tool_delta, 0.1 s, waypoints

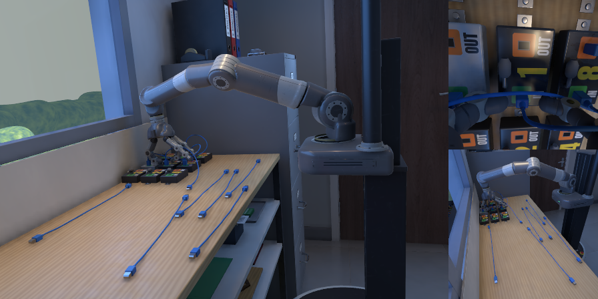R -275 339 1546, 11 99 -4, 95 -11 -29, 38, tips 0 -31 158, 30 121 160, 0 30 160, -30 123 159. Base. Camera 378, -2 19 98, 100 9 0

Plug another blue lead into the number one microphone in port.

R501501489501499500512t500494501i500504497m500506500r500502498 B500500500
